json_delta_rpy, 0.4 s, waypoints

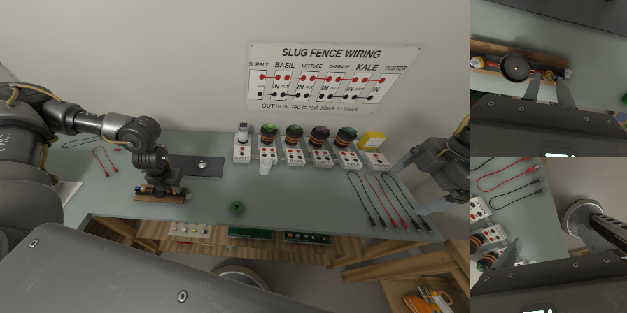R 428 -355 271, 0 0 -100, -100 -7 0, 110. L 372 336 62, 6 1 -100, 15 -99 0, 31. Base. Camera 126 19 617, 64 16 -75, 24 -97 0

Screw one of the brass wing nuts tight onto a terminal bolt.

{"right": {"position": {"x": 0.6, "y": 0.4, "z": -0.1}, "rotation": {"roll": 0.1, "pitch": 0.2, "yaw": 0.5}}, "left": {"position": {"x": -0.3, "y": 0.2, "z": -9.0}, "rotation": {"roll": -0.5, "pitch": 0.2, "yaw": -0.3}, "grip": 0.20}, "base": {"forward": 0.1, "left": 0.0, "turn_left": 0.0}}
